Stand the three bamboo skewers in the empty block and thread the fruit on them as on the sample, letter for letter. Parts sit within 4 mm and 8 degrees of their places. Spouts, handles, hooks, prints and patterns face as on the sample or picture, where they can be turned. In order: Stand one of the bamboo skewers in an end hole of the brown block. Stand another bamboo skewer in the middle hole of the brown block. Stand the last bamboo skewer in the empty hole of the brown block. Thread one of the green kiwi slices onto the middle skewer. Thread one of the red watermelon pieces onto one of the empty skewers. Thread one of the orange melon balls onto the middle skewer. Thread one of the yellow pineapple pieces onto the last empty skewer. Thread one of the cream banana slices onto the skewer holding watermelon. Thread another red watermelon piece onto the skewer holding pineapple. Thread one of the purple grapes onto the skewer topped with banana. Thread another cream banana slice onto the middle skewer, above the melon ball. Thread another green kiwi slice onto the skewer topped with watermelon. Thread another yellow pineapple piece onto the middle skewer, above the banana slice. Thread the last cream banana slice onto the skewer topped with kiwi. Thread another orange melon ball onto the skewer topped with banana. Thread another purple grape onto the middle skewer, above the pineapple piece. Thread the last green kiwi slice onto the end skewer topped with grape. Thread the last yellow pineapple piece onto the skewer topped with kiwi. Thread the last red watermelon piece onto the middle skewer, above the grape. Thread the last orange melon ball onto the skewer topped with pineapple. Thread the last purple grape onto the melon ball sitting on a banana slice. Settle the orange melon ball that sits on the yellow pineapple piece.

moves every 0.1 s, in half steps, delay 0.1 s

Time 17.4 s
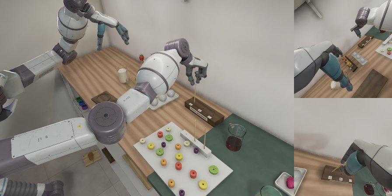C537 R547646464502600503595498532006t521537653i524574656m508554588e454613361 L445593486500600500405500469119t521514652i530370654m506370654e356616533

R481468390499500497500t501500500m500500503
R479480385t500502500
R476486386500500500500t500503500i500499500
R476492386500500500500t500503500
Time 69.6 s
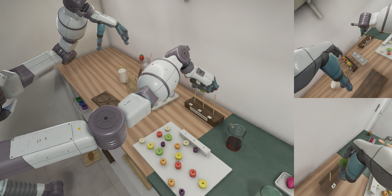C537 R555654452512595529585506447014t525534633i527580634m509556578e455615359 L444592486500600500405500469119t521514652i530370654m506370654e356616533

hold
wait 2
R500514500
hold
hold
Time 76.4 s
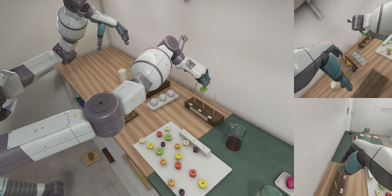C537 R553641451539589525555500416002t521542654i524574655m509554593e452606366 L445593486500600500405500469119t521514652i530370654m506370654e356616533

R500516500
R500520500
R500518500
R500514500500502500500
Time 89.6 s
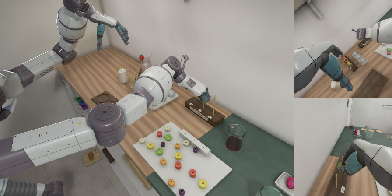C537 R555666450540588525554499416004t521541653i524577655m508554593e452617366 L444592486500600500405500469119t522514652i530370654m506370654e356616533

R504574502i500499500
R504564502
R502548501
hold
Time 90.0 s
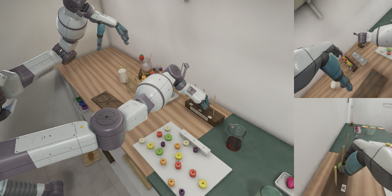C537 R555677450540588525554499416004t522541653i523577655m508554593e451623367 L444592486500600500405500469119t522514652i530370654m506370654e356616533

hold
Ri500497499
Rt495499500
Rt495496500i500499499
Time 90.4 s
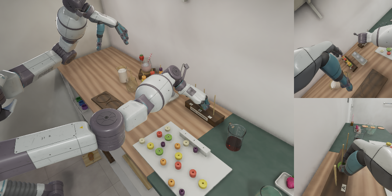C537 R555677450540588525554500416004t523541653i523577655m508554593e451624367 L444592485500600500405500469119t521514652i530370654m506370654e356616533

R500512500t494491500i499503499
R500504500t494486500i498508499
R502498501t494484501i498510500
R502490501t497488500
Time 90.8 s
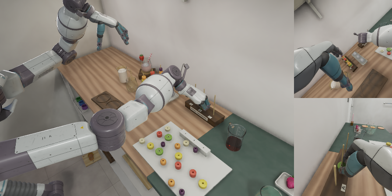C537 R555678450539588525554500416015t519532653i523582654m508554593e451624367 L445593486500600500405500469119t521514652i530370654m506370654e356616533

R500470500t502498500i500503500
R498452499t503503500i500499500
R500422500t504505500i500499500
R500402500
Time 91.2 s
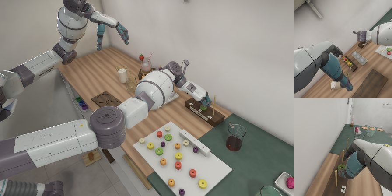C537 R555668450539588525554499416021t520528653i523586654m508554593e452619366 L445593486500600500405500469119t522514652i530370654m506370654e356616533

R500388500
R495392497500498500500
R482418486500488500500t500501500
R466454471500478500500e531490401
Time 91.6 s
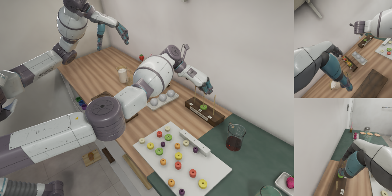C537 R554647450539588526557499418020t521530653i523586655m508554593e454608362 L444593486500600500405500469119t521514652i530370654m506370654e356616533

R453496455500470500500
R443522450502464501500
R438538447501460503500
R435540448501458503500
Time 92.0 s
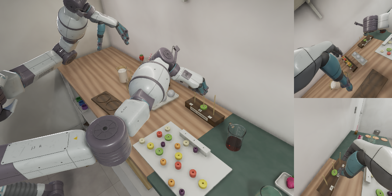C537 R544648442534588533572499430019t521530653i523586655m508554593e459610342 L445593485500600500405500469119t521514652i530370654m506370654e356616533

R434538450501458503500
R434538450501458503500
R435540448501460503500
R435538448501460503500
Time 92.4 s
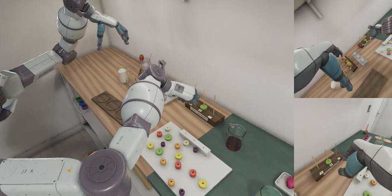C537 R530655432523588541589499454019t521530653i523586655m508554593e460615315 L445593486500600500405500469119t521514652i530370654m506370654e356616533

R435540448501458503500
R437538449501458503500
R436538450501460503500
R436538450502460501500
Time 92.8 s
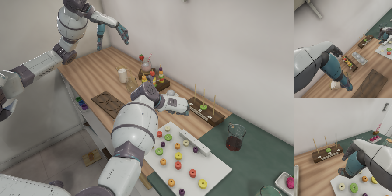C537 R517662422510589545598499480019t521530653i523586655m508554593e456620293 L445593486500600500405500469119t521514652i530370654m506370654e356616533

R436538450502458501500
R437540449501458503500
R437538451501460503500
R440536455501462503500
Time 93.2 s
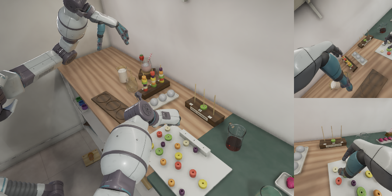C537 R503670412497589546600500508019t521530653i523586655m508554593e449623274 L445593486500600500405500469119t521514652i530370654m506370654e356616533

R453528464502470501500e469498443
R468520474502478501500
R482512486
R494506495499496502500
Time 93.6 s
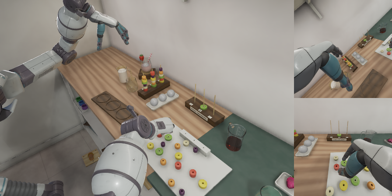C537 R494675405488588545596499527019t521530653i523586655m508554593e443624262 L444592486500600500405500469119t521514652i530370654m506370654e356616533

hold
hold
R502508514
R501514528
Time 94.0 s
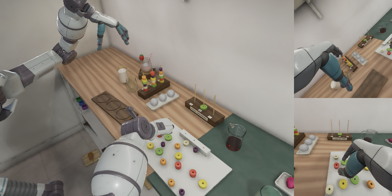C537 R494675405487588545596500527019t521530653i523586655m508554593e442624261 L445593486500600500405500469119t521514652i530370654m506370654e356616533

R500522538
R500526538
R499530529
R501530516500500500500
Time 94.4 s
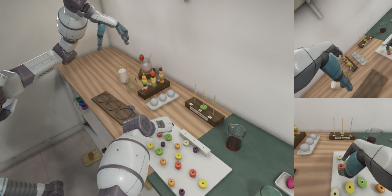C537 R494680412487588545596500527019t521530653i523586655m508554593e445626267 L445593486500600500405500469119t521514652i530370654m506370654e356616533

R500528504
R500526500
hold
R500506500
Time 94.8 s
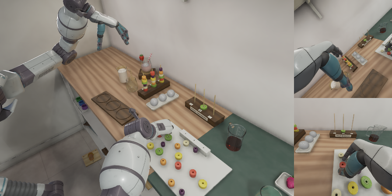C537 R494685413487588545596500528019t521530653i523586655m508554593e446630269 L445593486500600500405500469119t522514652i530370654m506370654e356616533

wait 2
Rt500501500i500499500
R499500497t500504500i500496500
hold
Rt500504500i500496500
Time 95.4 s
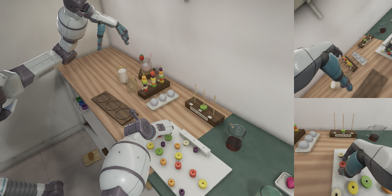C537 R494685413487588545596500527016t521532653i523584655m508554593e446630269 L445593486500600500405500469119t521514652i530370654m506370654e356616533

Rt500504500i501496500
R500496500i501496500
R504480500t500504500i501496500
R512460504500502500500t500504499i500496499
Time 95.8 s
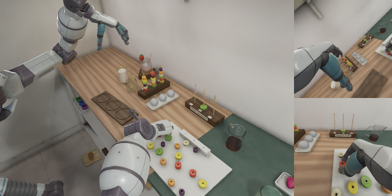C537 R494685413487588545596500527011t522536653i524581655m508554593e446630269 L445593486500600500405500469119t521514652i530370654m506370654e356616533

R531444510500514500500t501514496i501487496m500500496e513474518
R550438517500526500500t502523492i503477492e521472534
R569442523500534500500t502525491i504476491m500500496e526476550
R579450526500538500500t502525491i504475491m500500496
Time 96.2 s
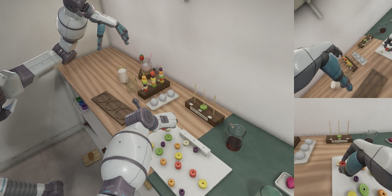C537 R504672416494588547599501513008t522539652i523579654m508554589e449625275 L444593486500600500405500469119t521514652i530370654m506370654e356616533

R585452527500538500500t502524492m500500496
R585454527498540499500m500500496
R585452527498540499500m500500496
R583452528498540499500
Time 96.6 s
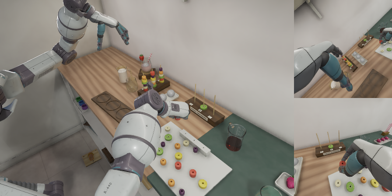C537 R519664421504588547599501489008t522538653i523579654m509555585e454622286 L445593486500600500405500469119t522514652i530370654m506370654e356616533

R584452528498540499500m500500496
R584452528499540497500
R584452528499540497500m500500497
R584454528499540497500m500501498
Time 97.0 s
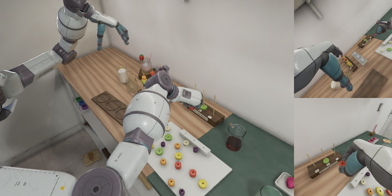C537 R537654426517588544593501462008t522538653i523579654m509555581e458617303 L445593486500600500405500469119t521514652i530370654m506370654e356616533

R584452528499540497500
R578456527498536499500
R563464522498528499500
R542478515499520497500
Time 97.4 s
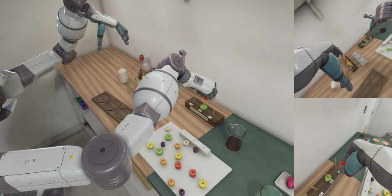C537 R554645431527589538580502440008t522539653i523579654m509556579e460611325 L445593486500600500405500469119t522514652i530370654m506370654e356616533

R522490505499512497500
hold
hold
hold
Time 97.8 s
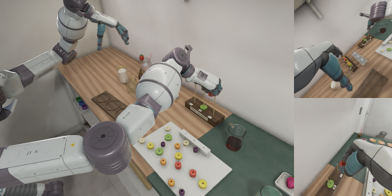C537 R558643432530589535575501434008t522538653i523579654m509556579e460609334 L445593486500600500405500469119t522514652i530370654m506370654e356616533

hold
hold
hold
R502500501
hold
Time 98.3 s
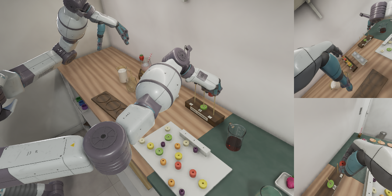C537 R558643433530589535576500434008t522538653i523579654m509556579e460609334 L445593486500600500405500469119t521514652i530370654m506370654e356616533

hold
hold
R515502510501500498500
R531504518
R530508520
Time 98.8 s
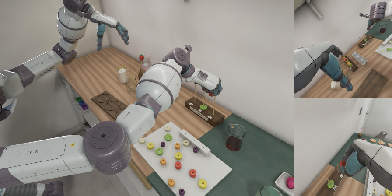C537 R559643433530588536576500434008t522538653i523579654m509556579e460609335 L445593486500600500405500469119t522514652i530370654m506370654e356616533

R521510516
R511512506
R504512502
R501512498
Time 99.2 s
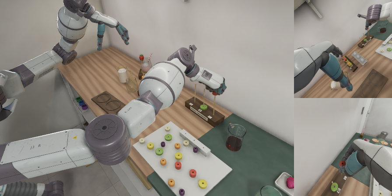C537 R564645437530588536576500435008t522538653i523579654m509556579e459609342 L445593486500600500405500469119t521514652i530370654m506370654e356616533

R500516500
R500516500
R498516499
hold
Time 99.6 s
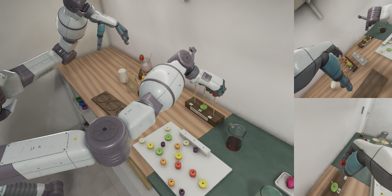C537 R564647436531588536576500435008t522539653i523578654m509556579e459610341 L444592486500600500405500469119t522514652i530370654m506370654e356616533

hold
hold
R502516501
R502518501
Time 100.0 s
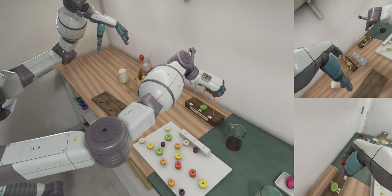C537 R564647436531588536576500435008t523538653i523578654m509556579e459610341 L444592486500600500405500469119t521514652i530370654m506370654e356616533

R502518501
R502520501
hold
hold
